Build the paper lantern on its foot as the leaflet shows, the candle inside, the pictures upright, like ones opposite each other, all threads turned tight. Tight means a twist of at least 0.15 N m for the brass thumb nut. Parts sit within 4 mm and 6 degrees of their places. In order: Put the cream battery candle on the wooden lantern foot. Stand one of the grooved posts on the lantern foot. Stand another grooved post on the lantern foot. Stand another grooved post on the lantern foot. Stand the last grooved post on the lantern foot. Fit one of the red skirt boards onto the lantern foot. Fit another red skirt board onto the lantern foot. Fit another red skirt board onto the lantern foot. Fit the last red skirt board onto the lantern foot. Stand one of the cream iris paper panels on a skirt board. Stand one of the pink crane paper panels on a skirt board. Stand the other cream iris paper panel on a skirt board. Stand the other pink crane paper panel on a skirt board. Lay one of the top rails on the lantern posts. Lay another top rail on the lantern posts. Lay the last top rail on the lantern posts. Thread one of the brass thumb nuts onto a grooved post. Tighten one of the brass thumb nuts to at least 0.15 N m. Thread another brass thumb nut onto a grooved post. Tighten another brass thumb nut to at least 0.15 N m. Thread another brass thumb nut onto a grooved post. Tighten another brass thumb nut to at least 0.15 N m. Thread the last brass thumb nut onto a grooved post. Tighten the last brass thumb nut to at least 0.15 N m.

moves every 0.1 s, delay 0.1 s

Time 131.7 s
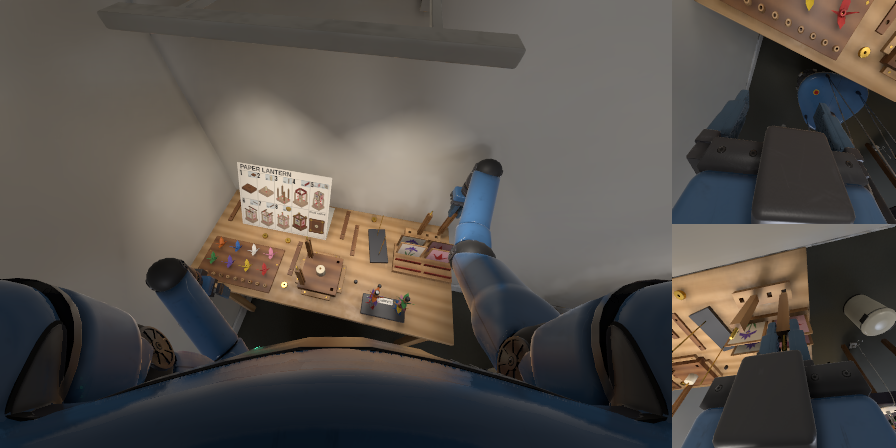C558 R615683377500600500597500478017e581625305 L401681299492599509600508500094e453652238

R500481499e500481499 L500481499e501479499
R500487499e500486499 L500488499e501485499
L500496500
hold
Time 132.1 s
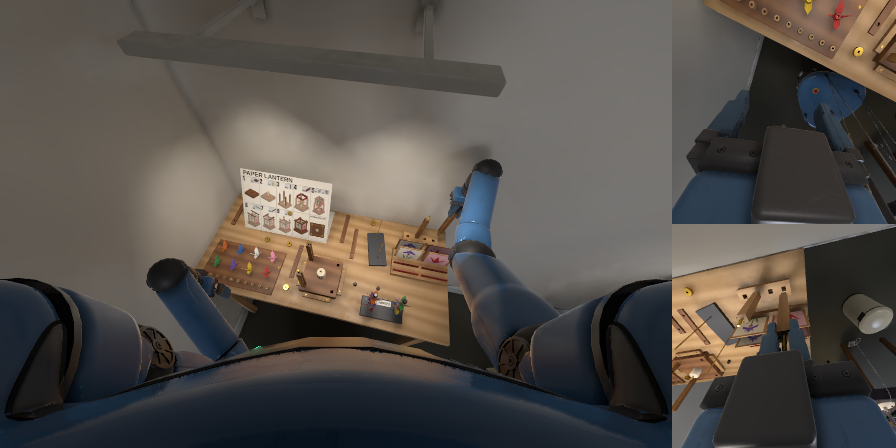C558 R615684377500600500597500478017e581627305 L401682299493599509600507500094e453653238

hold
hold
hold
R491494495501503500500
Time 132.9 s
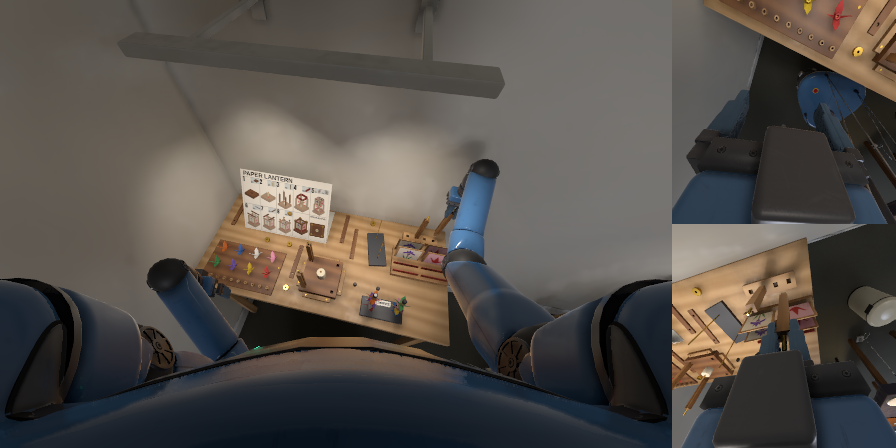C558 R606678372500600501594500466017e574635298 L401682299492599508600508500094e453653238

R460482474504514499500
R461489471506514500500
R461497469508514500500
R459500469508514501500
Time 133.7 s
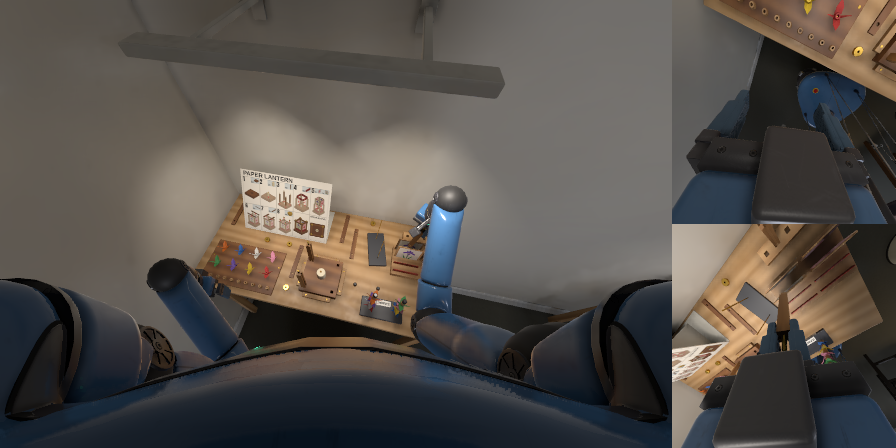C558 R569672347503598518569511428017e556652265 L401682299492599508600508500094e453653238

R456508477499517506500
R456509478498517506500
R455510478498518506500
R455511479497518506500
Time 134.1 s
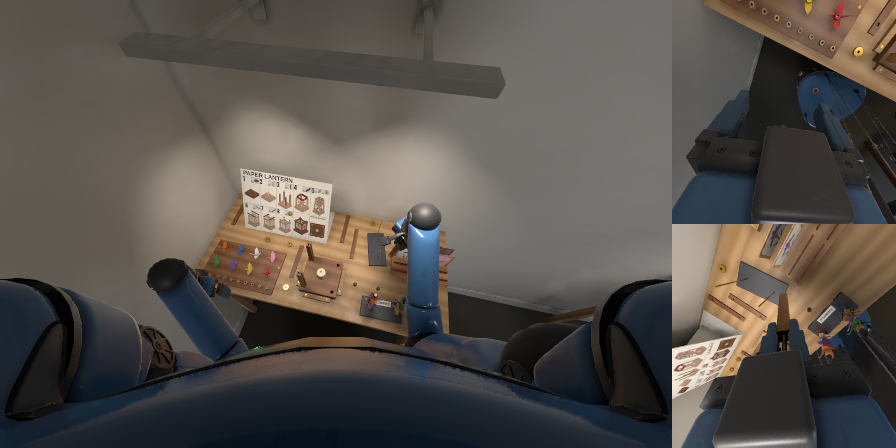C558 R550675337500599517547515413017e553654255 L401682299492599508600508500094e453653238

R455511480496517505500
R454510481496517505500
R453510481496518504500
R453510482495518503500
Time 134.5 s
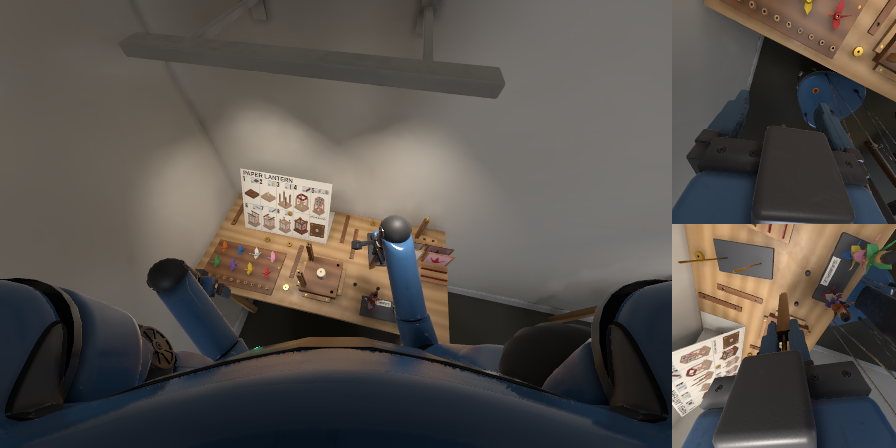C558 R530680328497599512521512403017e552654251 L401682299492599509600508500094e453653238

R452510483494517502500
R451510483495517501500
R452511483495517500500
R455513485495516500500
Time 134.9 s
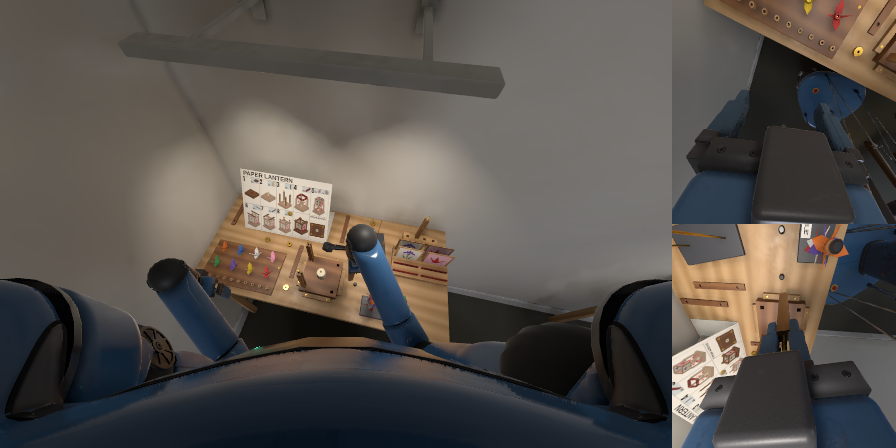C558 R509684320498600505494505400017e548654254 L401682299492599508600508500094e453653238

R462515488496513499500
R476516493497508499500
R490515497499504500500
R497511499
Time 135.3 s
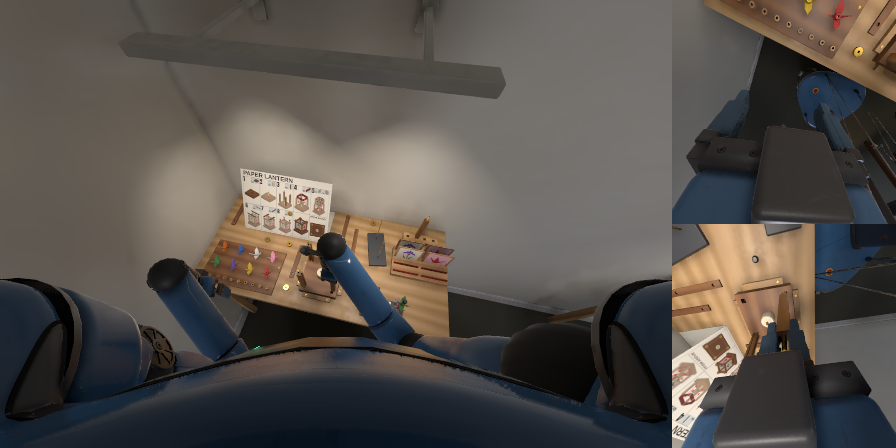C558 R496691316501600500478500402017e545653256 L401682299492599509600508500094e453653238

R499507500
R500504500
hold
hold
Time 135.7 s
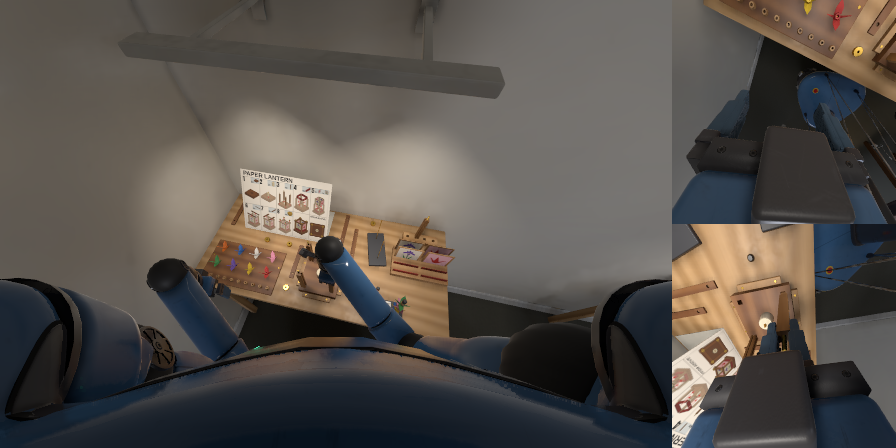C558 R495694315500600500478500403017e545653256 L401682299492599509600508500094e453653238

R500500500
hold
hold
hold
hold
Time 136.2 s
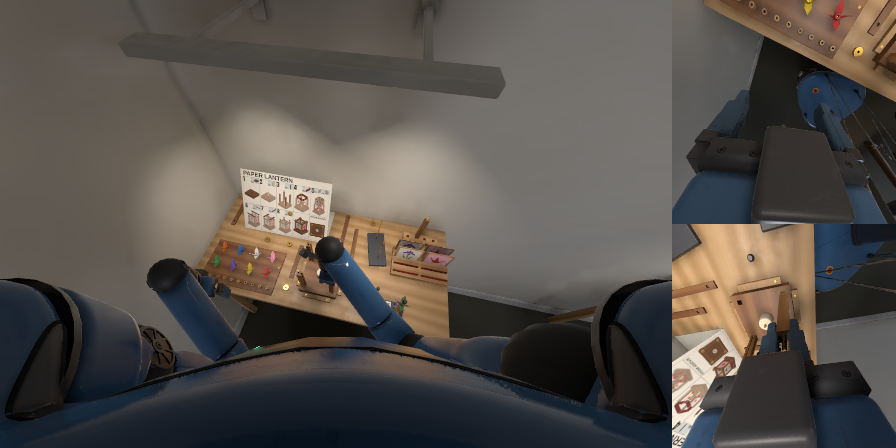C558 R495694315500600500478500403017e545653256 L401682299492599509600508500094e453653238

hold
R501500500
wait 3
R499502500
R499504501500499501500
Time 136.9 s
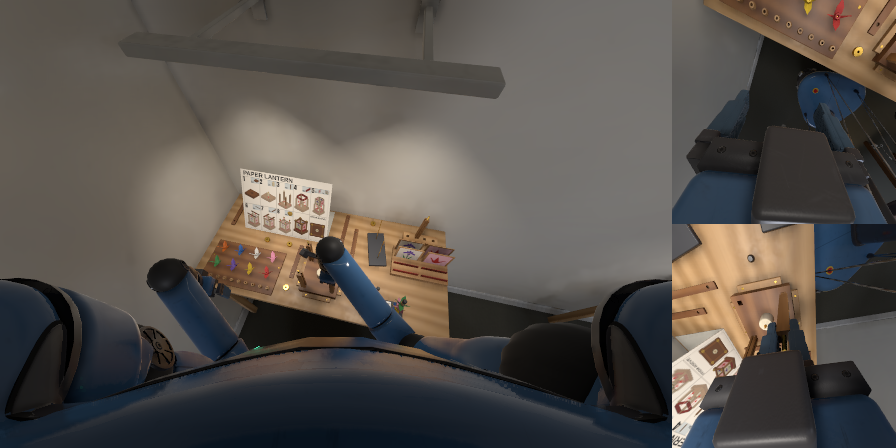C558 R495694316500600500478500403017e545653256 L401682299492599509600508500094e453653238

R499505501
R500506500501500500500
R500508500
R500509499500500500500
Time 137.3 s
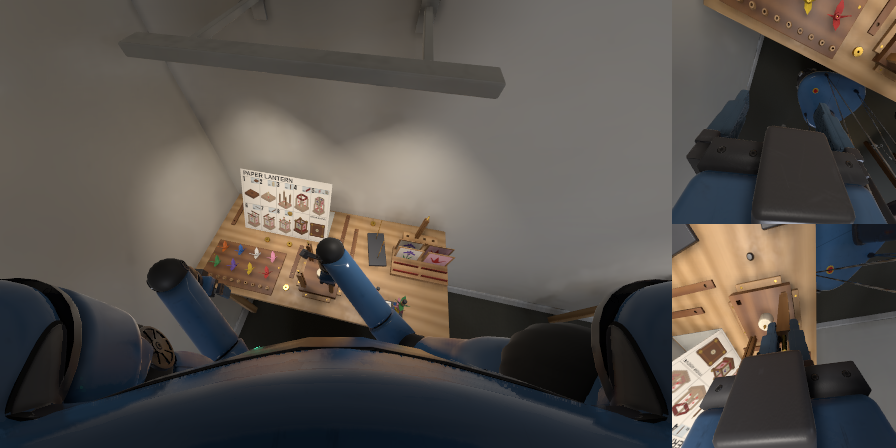C558 R495697316500600501478501402017e546653255 L401682299492599509600508500094e453653238

R500510500
R500511500
R500509500
R500506500500500500511
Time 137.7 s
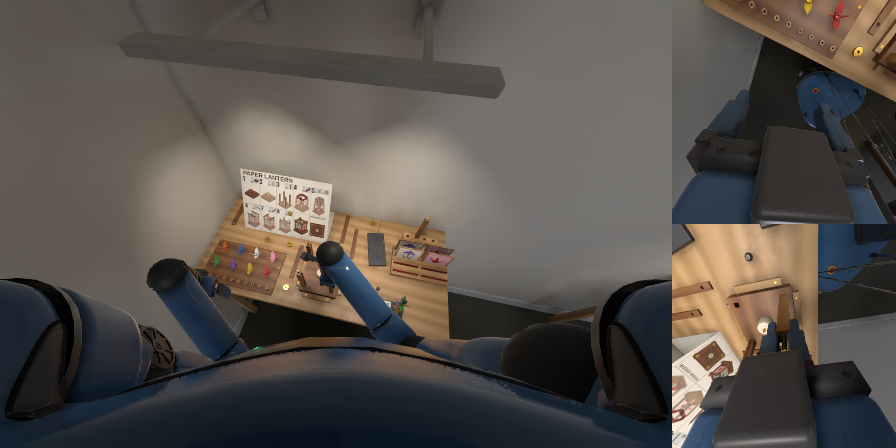C558 R495701316500600501478501402017e546653254 L401682299492599509600508500094e453653238

R500503500
hold
hold
hold
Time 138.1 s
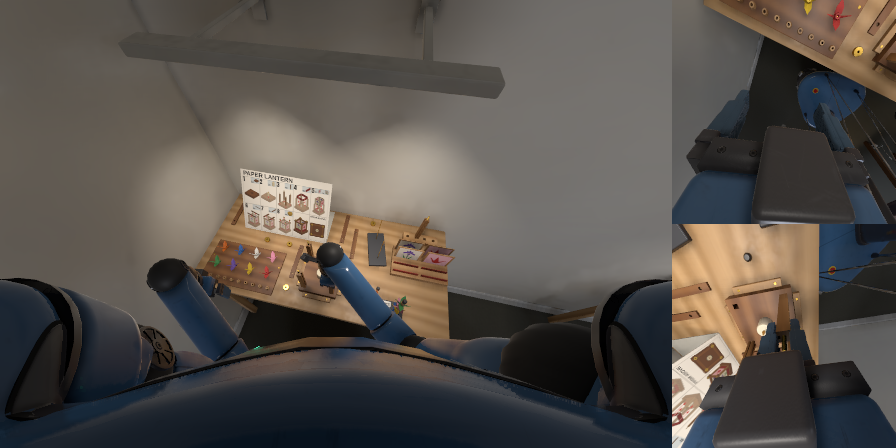C558 R495703316500600501478501402028e546653255 L401682299492599509600508500094e453653238

hold
hold
hold
R500488499
R501476500
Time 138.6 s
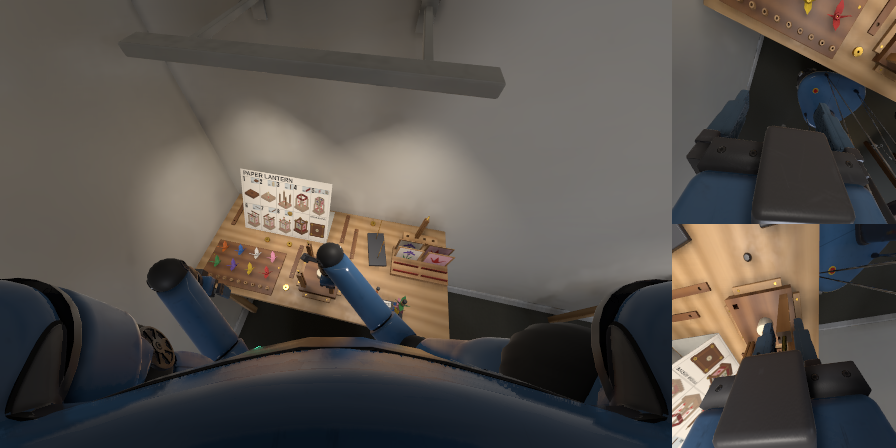C558 R495702316500600501478501402028e546653255 L401682299492599509600508500094e453653238

R502463501501500501500
R506456504502500502500
R521468513502500502500
R536484523503500501500
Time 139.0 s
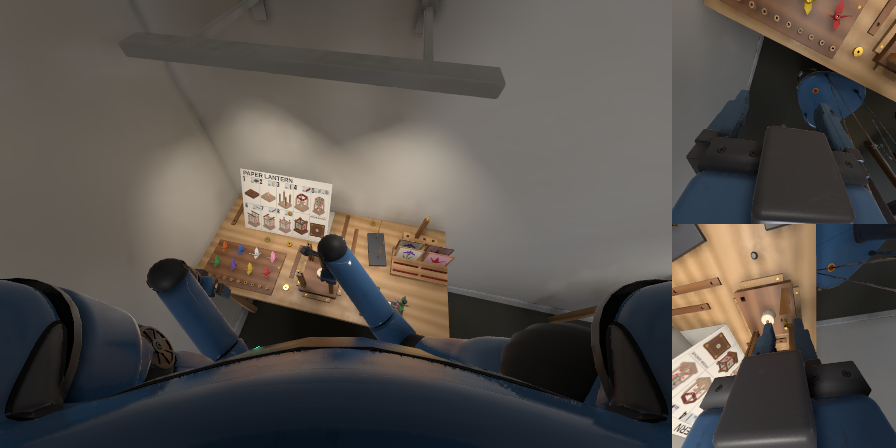C558 R498686317497600503478503402028e546653256 L401682299493599509600507500094e453653238

R544494529
R547499530
R547500530500500498500
R546500531
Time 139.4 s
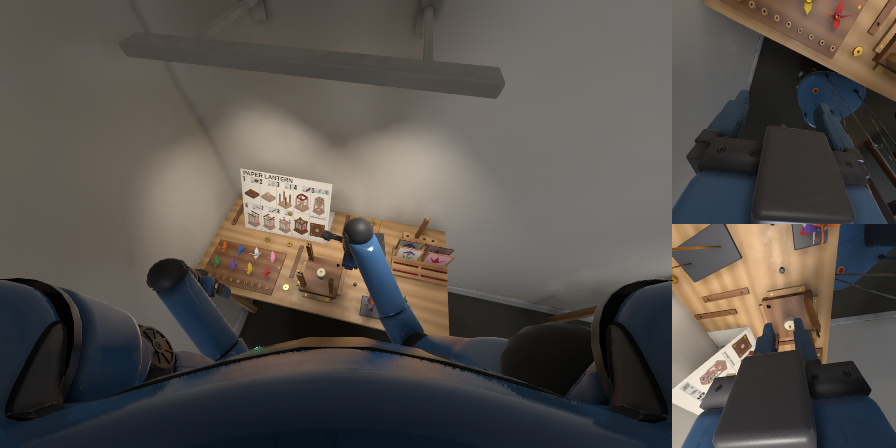C558 R517684330496600505478504402028e548653259 L401682299492599509600508500094e453653238

R546500531500500498500
R546500530499500498500
R546499530498500498500
R547500530498500499500
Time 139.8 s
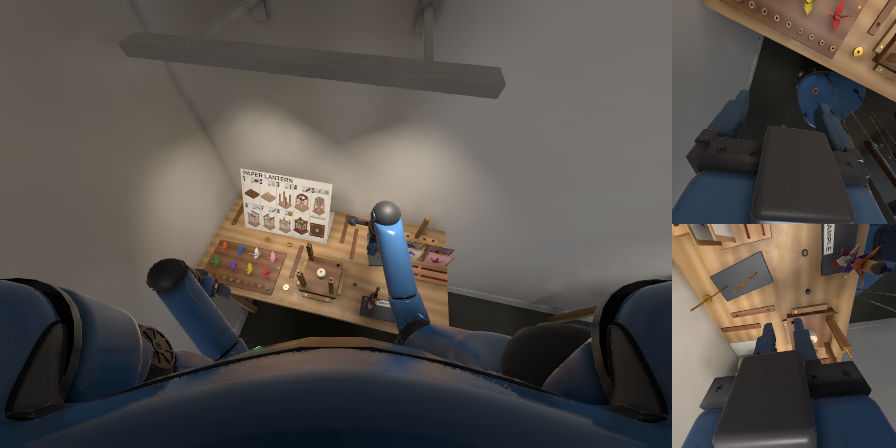C558 R537683343498600504479503402028e551651268 L401682299493599509600507500094e453653238

R547500530498500499500
R546500530498500499500
R546499531
R546499530
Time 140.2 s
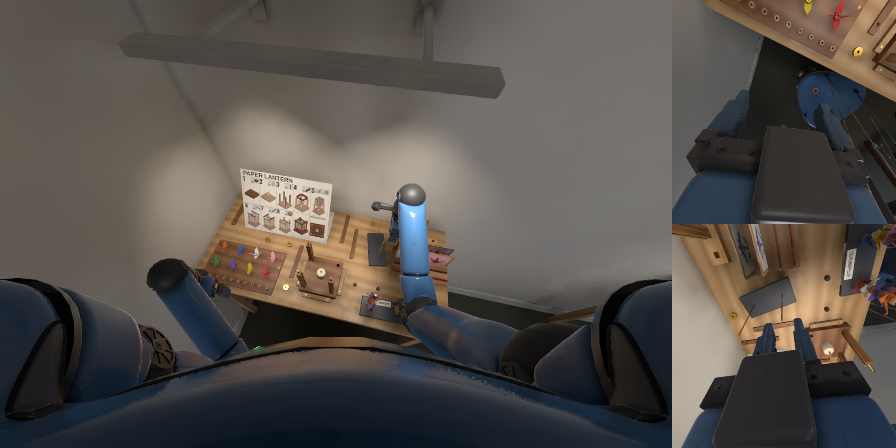C558 R557683356499600500479500402028e556647281 L401682299492599509600508500094e453653238

R546499529
R546500530500500499500
R546499530
R546500530
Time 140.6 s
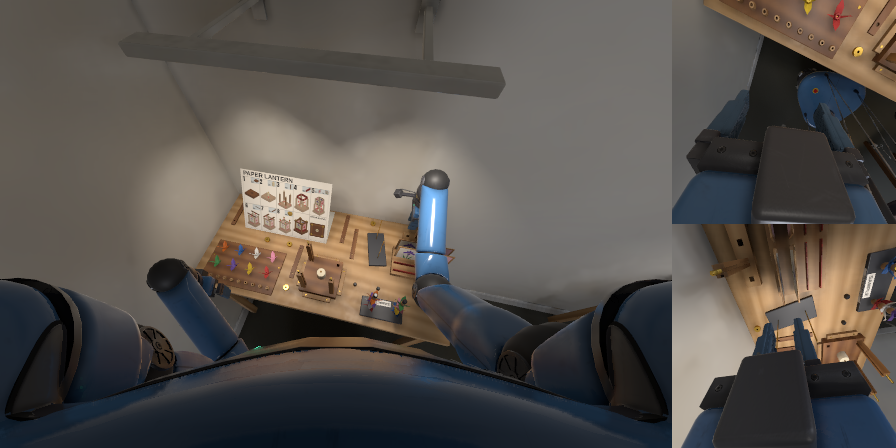C558 R577683369499600500479499402028e564639294 L401682299493599509600508500094e453653238

R543502528
R537505524
R523510516
R510513507
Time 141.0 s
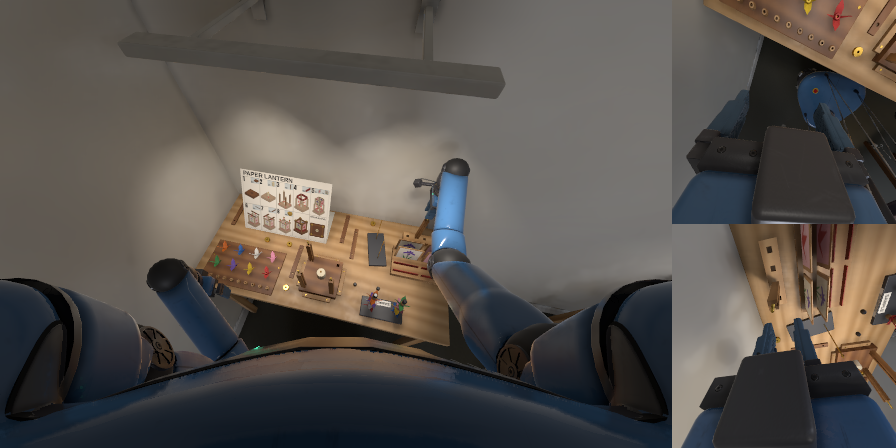C558 R595685380499600499479499402028e572630305 L401682299492599509600508500094e453653237

R503512502
R500507500
R499504500
hold
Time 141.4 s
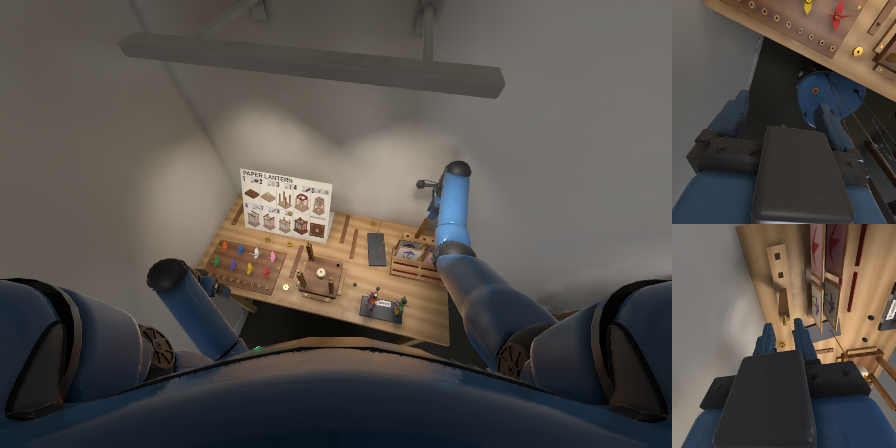C558 R596689381500600500479500402028e572629305 L401682299492599509600508500094e453653238

R500501500
hold
hold
hold
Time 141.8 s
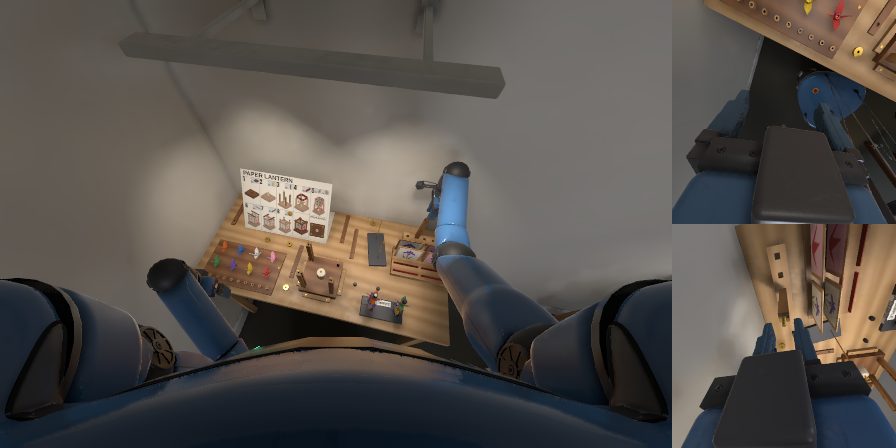C558 R596690381500600500479500402028e572630305 L401682299492599509600508500094e453653238

R500509500500501500500
R500518500
R500523499500501500500
R500523500
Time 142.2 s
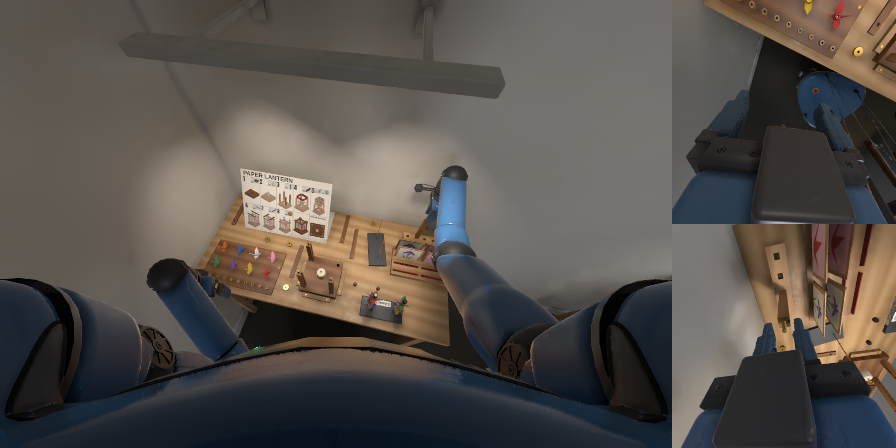C558 R596697381500600500478500403028e572629306 L401682299492599509600508500094e453653238

R500519500
R500512500
R500506500
hold
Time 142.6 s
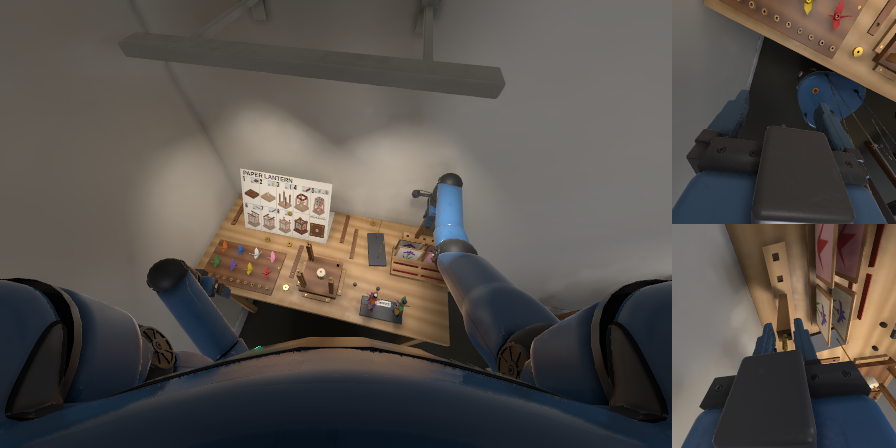C558 R596703381500600500477500403028e573628307 L401682299492599509600508500094e453653238

hold
R500499499500500500472
hold
R500500500
hold
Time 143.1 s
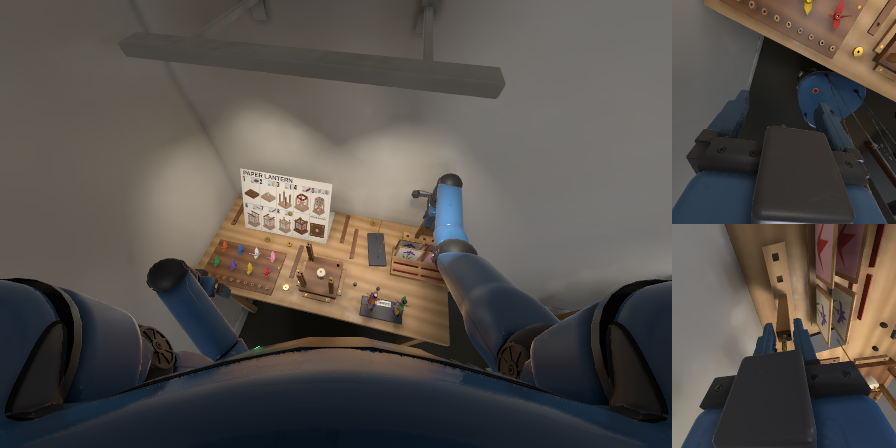C558 R596703381500600500477500403018e573628307 L401682299492599509600508500094e453653238

hold
hold
R500491500
R500482500
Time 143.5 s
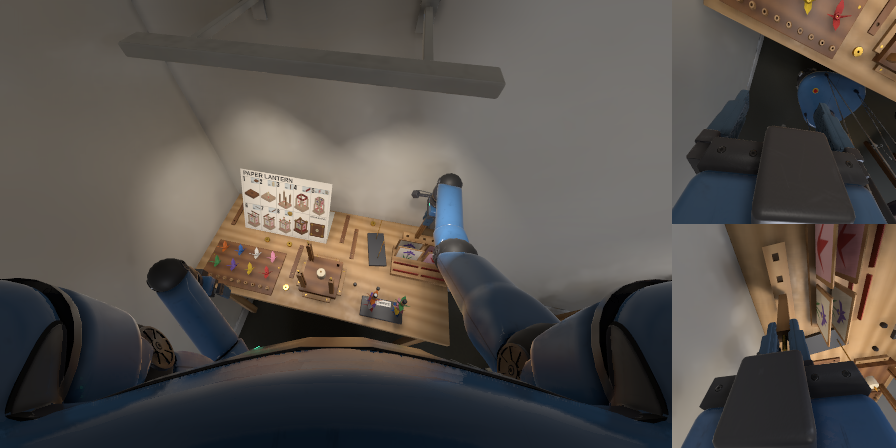C558 R596701381500600500477500403017e573628306 L401682299492599508600508500094e453653238

R496473501
R489469504
R473477511
R458489517
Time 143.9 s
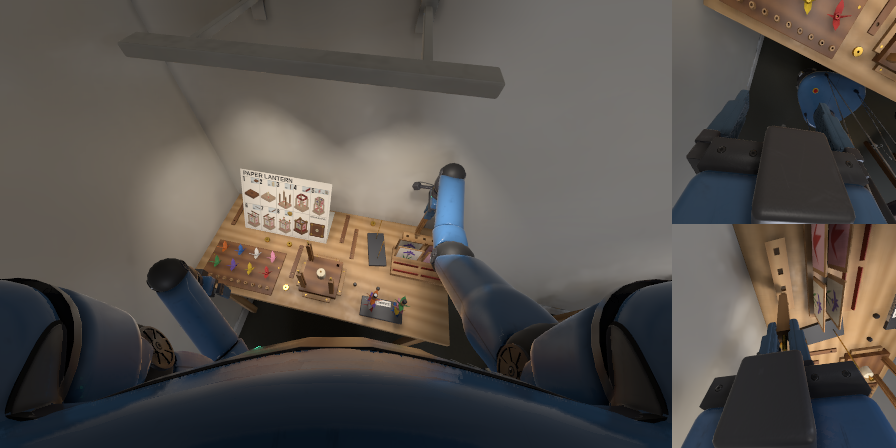C558 R590690384500600500477500403017e569629307 L401682299492599509600508500094e453653238

R450496520
R449498520
R448498516
R448498512
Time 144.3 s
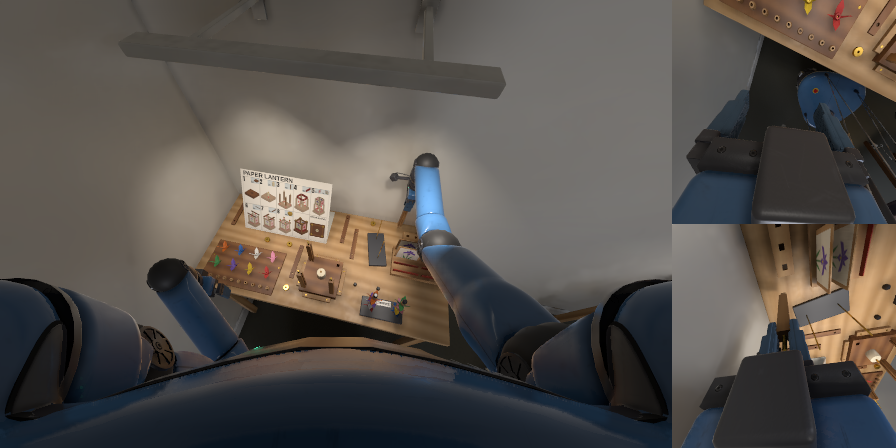C558 R568689392500600500477500403017e560624312 L401682299492599508600508500094e453653237

R447498508
R447498505
R447498497
R448498488
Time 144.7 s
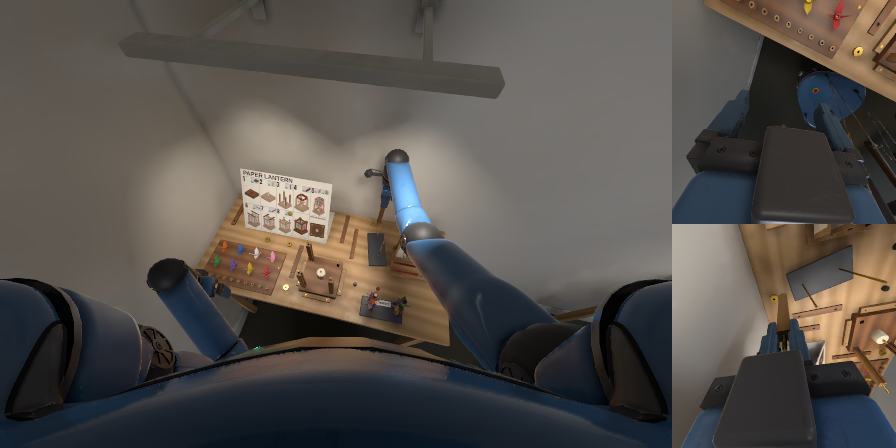C558 R544688394500600500477500403017e549623314 L401682299492599508600508500094e453653238

R450499480
R454498473500500500500
R460498465
R464499460
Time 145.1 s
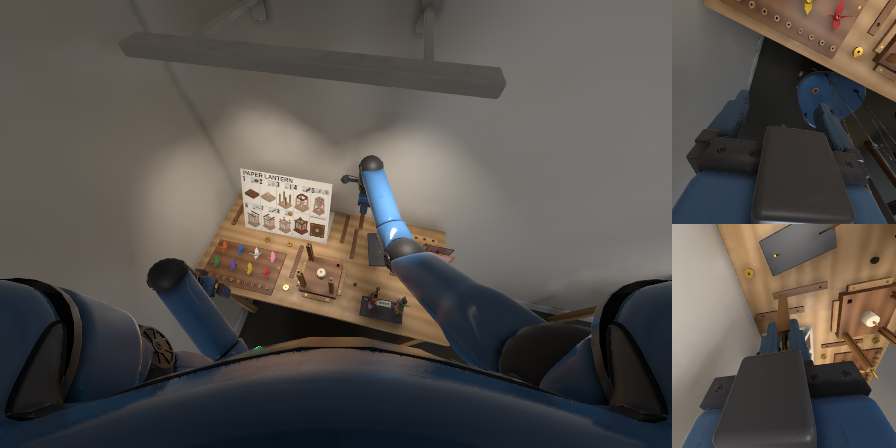C558 R524687382500600501477501403017e541632304 L401682299492599508600508500094e453653237

R468499456
R471499455
R473499453
R475500452
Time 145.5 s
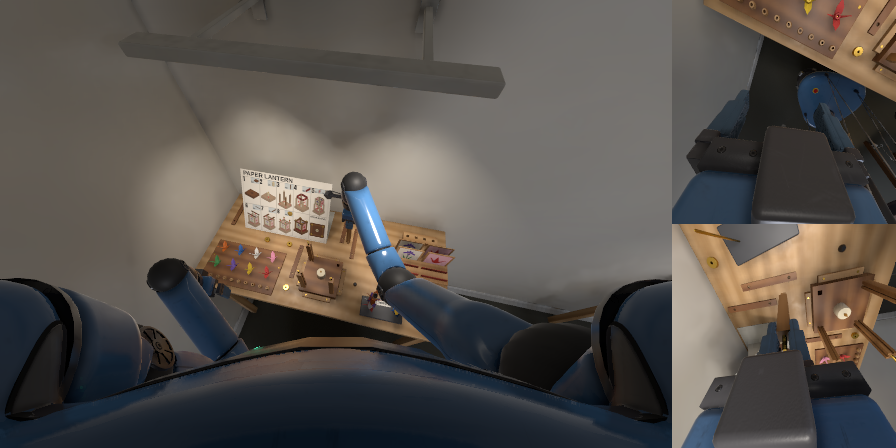C558 R510687362500600501477501403017e538642288 L401682299492599508600508500094e453653238

R479502455
R482505461
R489511475
R495515488
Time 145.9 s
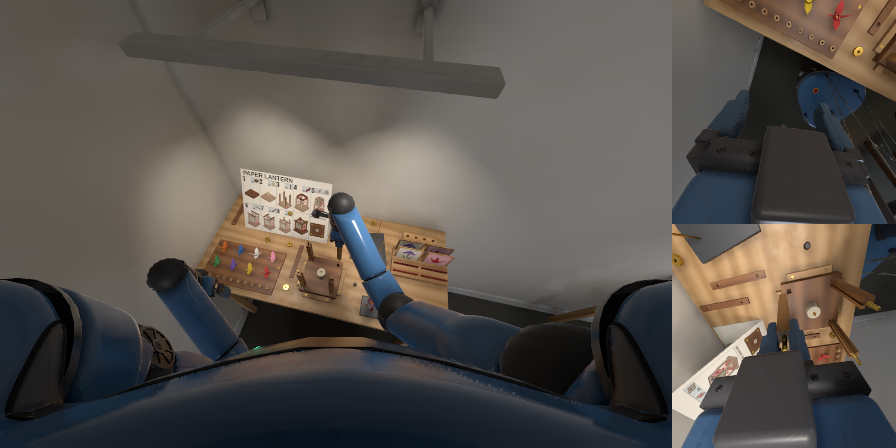C557 R502689346500600500477501403017e538647277 L401682299492599509600508500094e453653238

R498512497
R500507500
R501504500
R500502500
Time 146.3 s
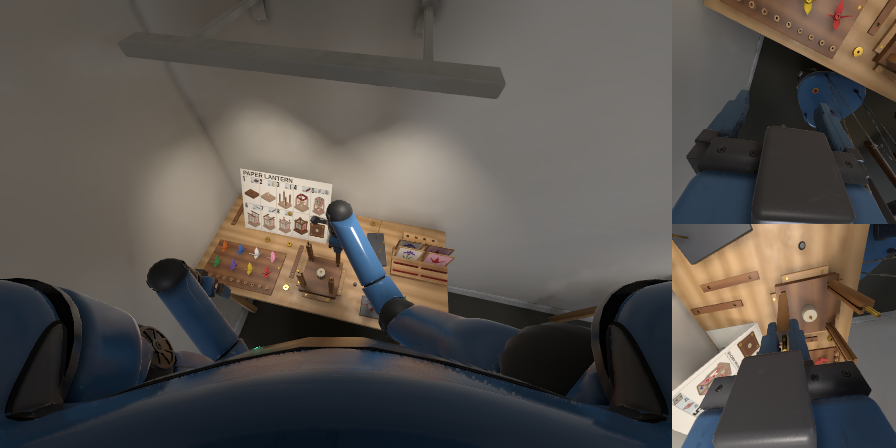C558 R502693345500600500477500403017e538648275 L401682299492599508600508500094e453653237

hold
hold
hold
hold
R500502500
